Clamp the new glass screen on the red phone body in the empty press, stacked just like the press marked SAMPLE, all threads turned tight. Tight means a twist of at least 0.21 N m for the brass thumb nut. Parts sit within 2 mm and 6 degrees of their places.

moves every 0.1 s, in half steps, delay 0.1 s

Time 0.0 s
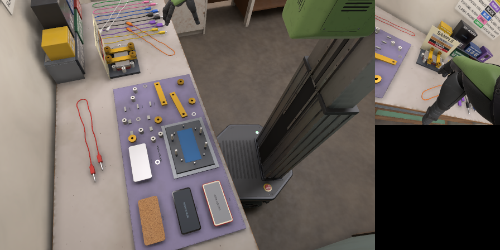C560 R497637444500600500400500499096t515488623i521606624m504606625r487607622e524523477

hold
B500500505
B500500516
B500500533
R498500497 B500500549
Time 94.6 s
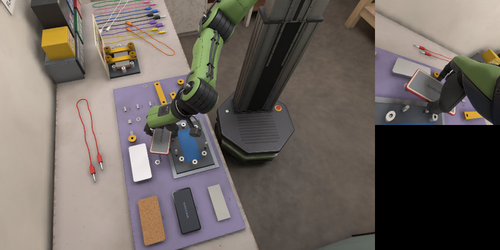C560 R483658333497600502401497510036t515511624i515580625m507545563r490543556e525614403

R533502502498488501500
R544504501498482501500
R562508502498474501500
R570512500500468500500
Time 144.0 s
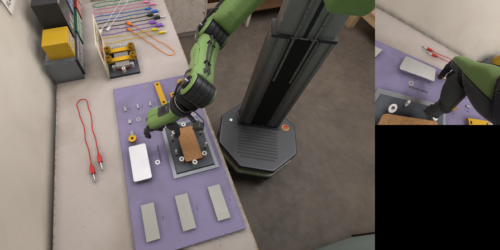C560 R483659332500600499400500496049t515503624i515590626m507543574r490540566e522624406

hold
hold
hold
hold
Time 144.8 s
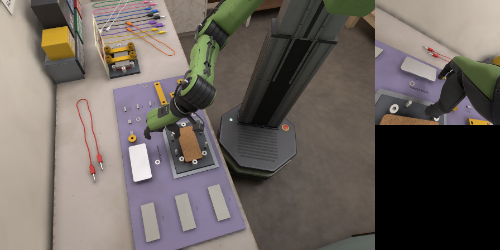C560 R483659332500600499400500496049t515503624i515590626m507543574r490540566e522624406

R471506479501492502500
R455514470501488502500
R440526459501484502500
R432536454501480502500
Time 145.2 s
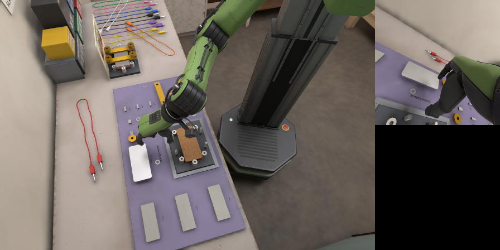C560 R476661327499600500401499490049t515503624i515590626m507543574r490540566e522622402

R440536461501480502500
R455530470501482502500
R475518485
hold
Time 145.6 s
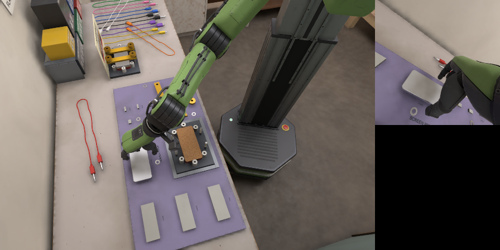C560 R465669319499600502403499477049t515503624i515590626m507543574r490540566e522619392

hold
hold
hold
hold
R498506494499498498500
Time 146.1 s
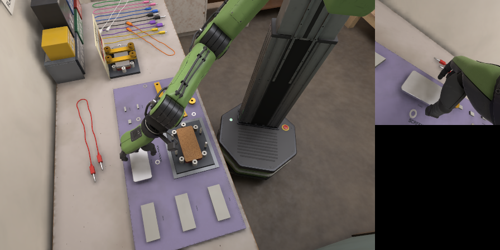C560 R464669319498600501403498476049t515503624i515590626m507543574r490540566e522619392

R497514488499496498500
R498522487
R499524491499498498500
R499524496499498498500
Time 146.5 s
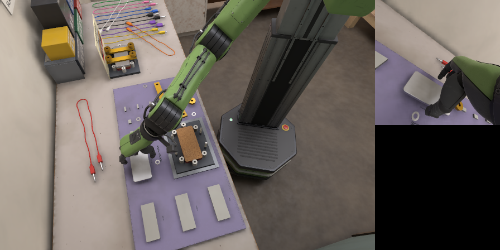C560 R464671317499600501403499475049t515503624i515590626m507543574r490540566e522618390

R500518500
hold
hold
hold
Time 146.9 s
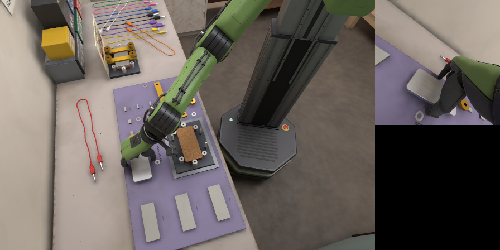C560 R464675317500600500404500474049t515503624i515590626m507543574r490540566e523618389

Rt500505500i500496500
hold
Rt500505500i500496500
Rt500505500i500496500
Ri500496500
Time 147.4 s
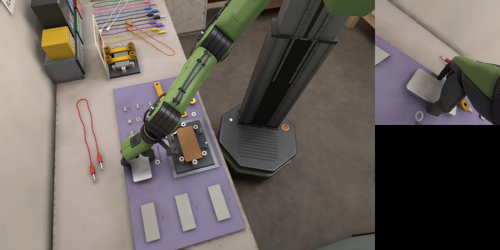C560 R464675317500600500404500474042t515508624i515586626m507543574r490540566e523618389

Rt500504500i500496500
Rt500499500i500496500
Ri500495500
Rt500502500i500498500
Rt501509500i501493500m500500498r500500498
Rt501515499i501488499m500500497r500500497
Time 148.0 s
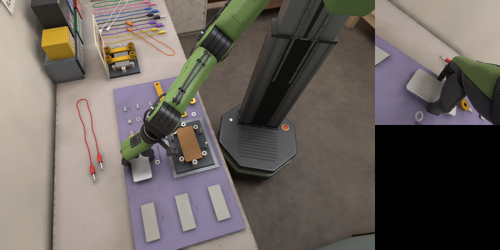C560 R464675317500600500404500474038t515509624i515581626m507543574r490540566e523618389

Rt501515499i501487498m500500497
Rt501516499i501485498m500500497r500500497
Rt501516498m500500497r500500497
Rm500500497
Rm500500497r500500497
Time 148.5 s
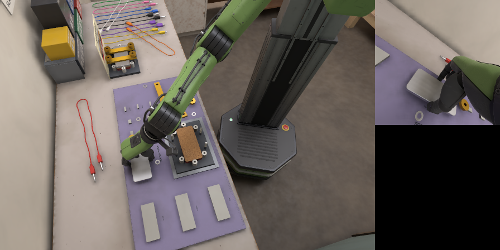C560 R464675317500600500404500474035t515511625i515580625m507544570r490540562e523618389

hold
R500496500m500500497r500501497
R500488500500502500500
R500472500500504500500m500500497r500501498
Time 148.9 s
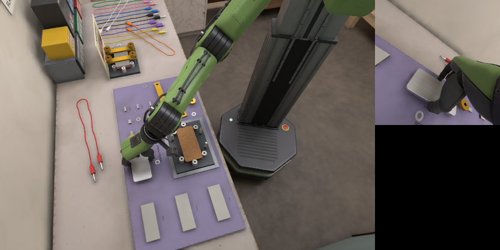C560 R464675317500600500404500474035t515511624i515580625m507544566r490541559e523618389

R500454500501506502500
R502436499501508502500
R502426499501508502500m500501499r500501499
R502438499501506502500
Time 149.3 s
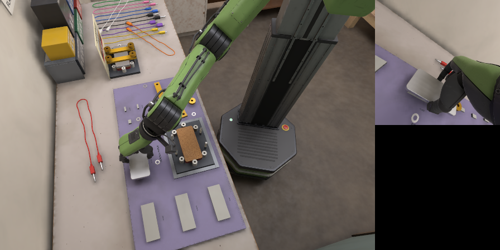C560 R464667317499600501403499478035t515511624i515580625m507544563r490542557e521617389

R500468500
hold
hold
hold
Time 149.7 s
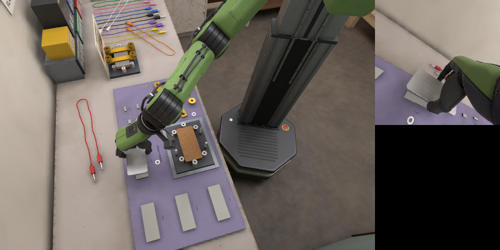C560 R464659317498600501402499480036t515511624i515580625m507545563r490543556e520616389

B496500505
B483500518
R503496501 B467499537
B456498552
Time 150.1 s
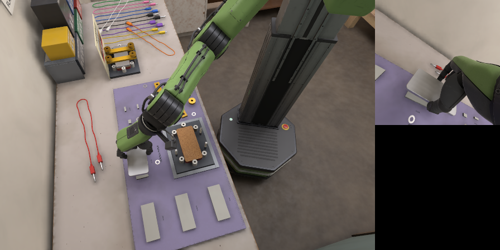C560 R465660316499600502402499479036t515512624i515580625m507545563r490543556e521616390

R507490507 B453497556
B460498547
B474499530
hold
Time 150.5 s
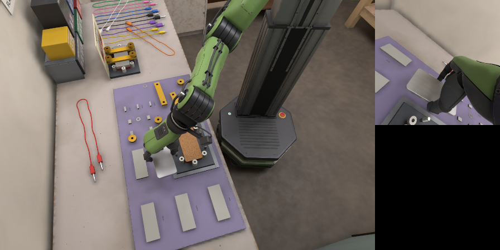C560 R485658315498600500406499466036t515512624i515580625m507545563r490543556e529616394

R495504493
hold
hold
hold
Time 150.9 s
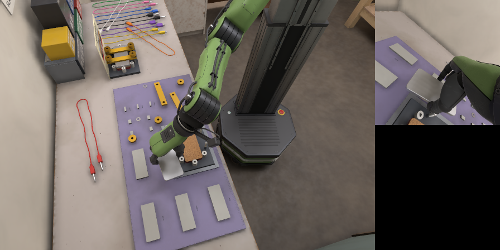C560 R488659313498600501407499464036t515512624i515580625m507545563r490543556e531616395

hold
hold
hold
hold
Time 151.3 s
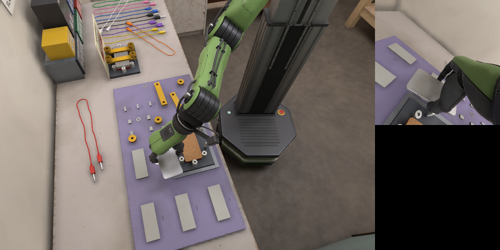C560 R487659314498600501407499464036t515512624i515580625m507545563r490543556e530616395

R501498502
hold
R506498505500502500500
R510498510
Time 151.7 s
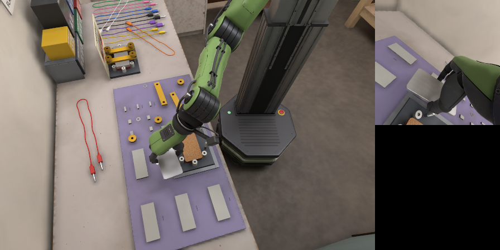C560 R487659314498600501407499464036t515512624i515580625m507545563r490543556e530616395

R519496521500504500500
R527496532500508500500
R543500548498510501500
R553506560497512499500
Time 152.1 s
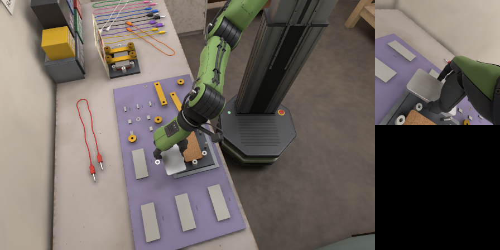C560 R491659318498600501406499467036t515512624i515580625m507545563r490543556e530618399

R556516564499510498500
R551526557501506497500
R536534538499502496500
R521536520
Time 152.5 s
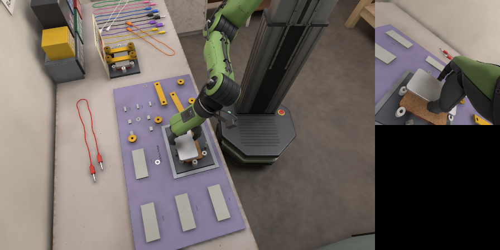C560 R501662331498600500404498473036t515512624i515580625m507545563r490543556e530623412

R508526504
hold
hold
Rt500515498i502485498r500501500
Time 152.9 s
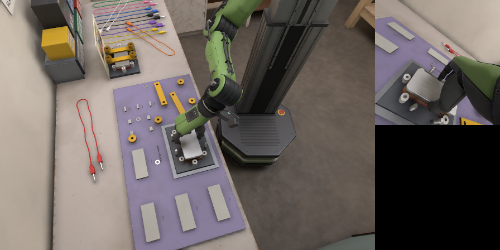C560 R504667333500600499404500473036t515512624i515580625m507545563r490543556e531625415

hold
hold
R502502499502500499500
R502506499
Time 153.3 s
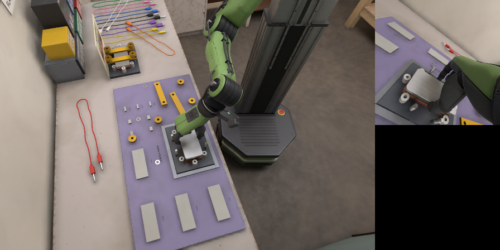C560 R504667333500600499404500473036t514511624i516580626m507545563r490543556e531625415

R502506499
R500504500
R501502502
R501504502500500500500
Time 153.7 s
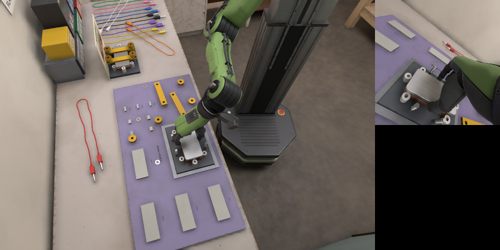C560 R504668333501600500404501473036t514511624i516580626m507545563r490543556e531626414

R502504499
R502504499
hold
R500500500500500500500
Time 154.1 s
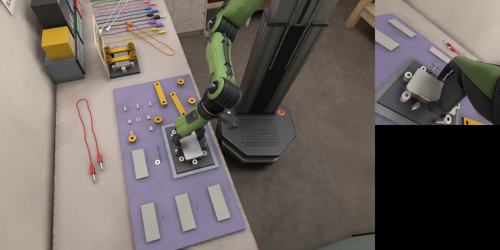C560 R504669333501600500404501473036t514512624i516580626m507545563r490543556e532626414

hold
Rt502515499
hold
R501500502500504500500
R501500502499506498500
hold
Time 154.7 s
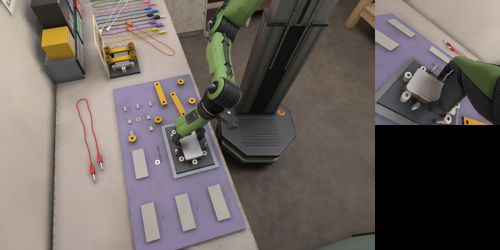C560 R504669333502600500403502475036t515511624i516580626m507545563r490543556e532626414

R500500500
hold
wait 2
R499500503500502500500
Rt503516499i500485498
